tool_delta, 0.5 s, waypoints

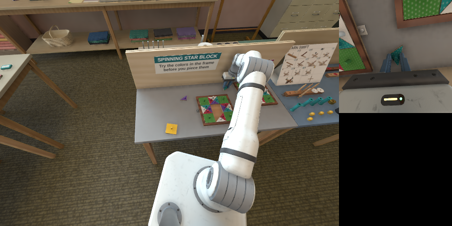R 430 715 692, 0 100 0, -100 0 -6, 22. Base. Camera 736, 0 84 54, 100 0 0

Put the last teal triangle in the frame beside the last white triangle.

R500500500500500500478 B500500500
